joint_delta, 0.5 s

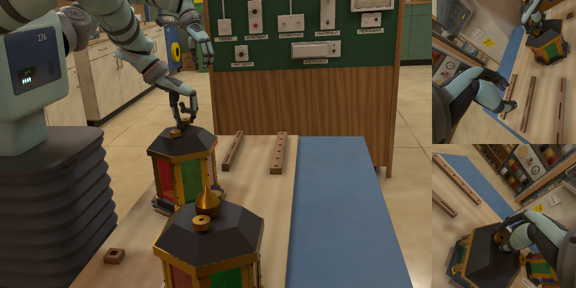R joints 116 26 -105 111 -139 81 -85, 426 40 203, 0 -1 -100, 100 0 0, 2, tips 0 29 104, 25 49 105, 5 38 58. L joints 62 107 -57 126 119 -51 11, 405 312 289, 0 0 -100, -79 61 0, 34, tips 13 -16 104, 20 -62 105, 6 -62 105. Torso joints 290. Base. Camera 720 -859 491, -23 91 -35, 97 21 -8

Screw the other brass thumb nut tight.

R500500500500500500500498t511503499i492497499m500500499 Lt500500500i500500500 B500500500
